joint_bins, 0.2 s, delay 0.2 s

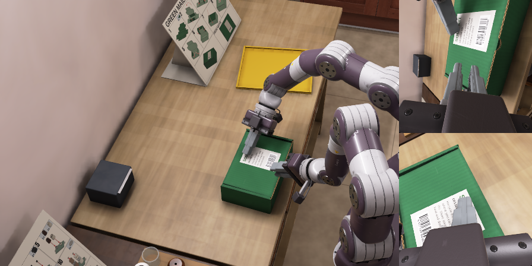R joints 2 57 15 72 -119 -59 45, 541 -39 99, -1 75 -66, 100 0 -2, 0. L joints -46 3 60 108 48 -47 -86, 406 2 141, 80 -5 -60, -60 -16 -79, 14. Torso joints 716. Base. Camera -104 911 1489, 44 -50 -75, -80 -60 -7

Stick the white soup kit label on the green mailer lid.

131 114 138 146 134 133 112 0 128 128 128 128 128 128 128 39 128 128 128 128
